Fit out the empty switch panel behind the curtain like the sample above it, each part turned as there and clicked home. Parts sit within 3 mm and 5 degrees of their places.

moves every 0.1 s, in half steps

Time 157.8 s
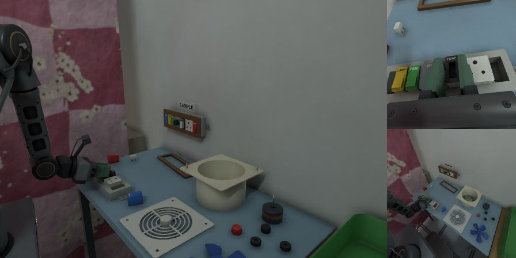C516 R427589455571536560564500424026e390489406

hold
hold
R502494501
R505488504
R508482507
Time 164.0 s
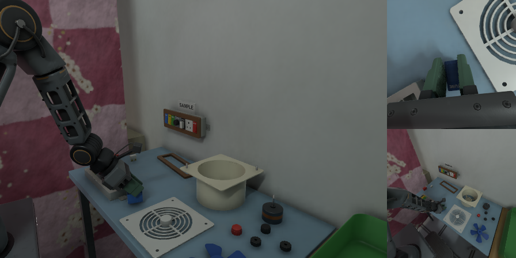C516 R460592428564574520531500405020e409480387

R494466506500518500500
R491466510500524500500
R485470514500528500500
R482476518500532500500
R480478519500536500500
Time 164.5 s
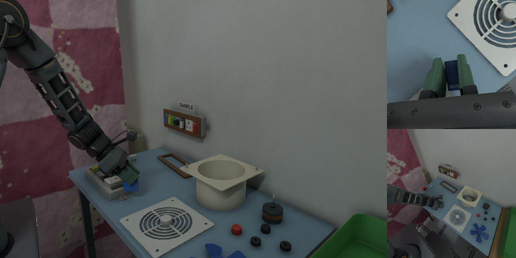C516 R456584432567574505507500400020e403478386

R477484520500540500500
R475486520500540500500
R475490522498540499500
R475490520498538499500
R475492522500538500500
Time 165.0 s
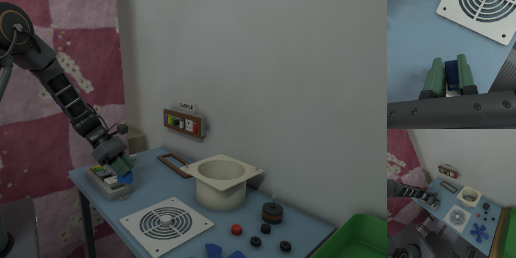C516 R450581437564574481472499404020e401480393

R475492522500540500500
R475496522500540500500
R475496522500540500500
R475496522500538500500
R475496522500538500500
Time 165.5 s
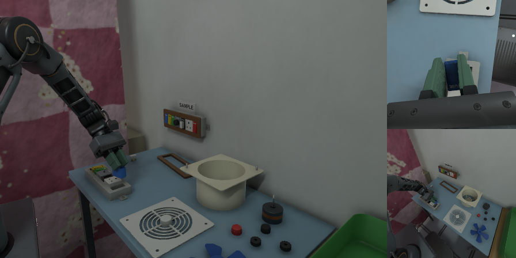C516 R443580443553574460440500420020e400486401

R475498522500538500500
R472498523500540500500
R472498523500540500500
R472500523500538500500
R472500523500538500500
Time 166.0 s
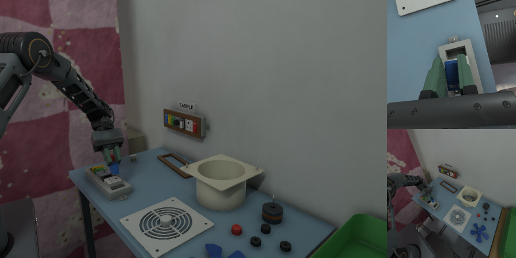C516 R435579449536574444416500446020e401493409

R472500523500540500500
R472500523500540500500
R473500525500540500500
R472500525500540500500
R472500525498540499500
